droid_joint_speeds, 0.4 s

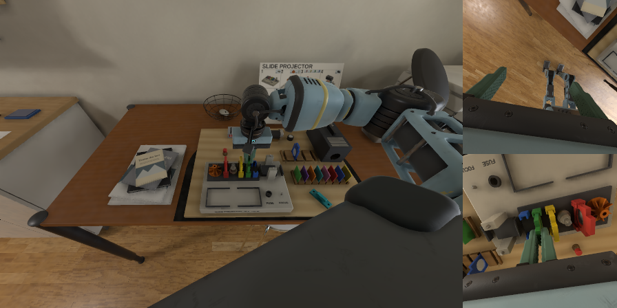R joints 112 49 -89 111 -93 89 85, 472 -230 120, 0 0 -100, 39 92 -1, 7. L joints 150 58 -86 107 -60 115 -123, 397 304 401, 0 0 -100, 0 -100 0, 110. Torso joints 420. Base. Head -24 47. Camera 179 -33 522, 62 -28 -73, -41 -91 0

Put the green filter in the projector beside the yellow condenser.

[0.03, 0.00, -0.07, -0.01, 0.00, -0.06, 0.00, 0.96, 0.01, -0.01, 0.00, -0.01, 0.00, 0.01, 0.00, 0.00, -0.003, 0.000, 0.000, 0.000, 0.00, 0.00]
